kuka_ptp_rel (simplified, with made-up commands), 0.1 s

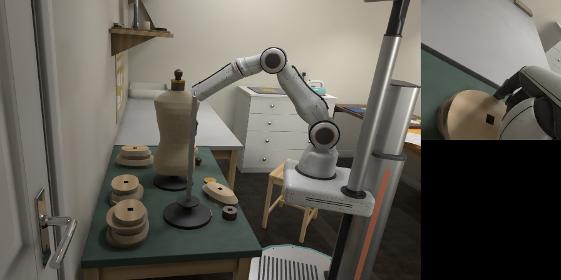R joints 3 36 90 -62 60 86, 706 -157 65, 0 1 -100, 23 -97 -1, 79, tips 21 -1 177, 21 138 178, 9 61 100, -14 57 90, -30 56 80. Torso joints 445. Base. Camera 289 1287 608, 17 -93 -32, -98 -21 8

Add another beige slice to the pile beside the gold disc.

PTP_REL {A1 -0.06, A2 -0.22, A3 0.07, A4 0.04, A5 0.15, A6 -0.14}
GRIP(64.7)
SET_ring({ring_x 0.0, ring_y 0.0, ring_z -1.0})
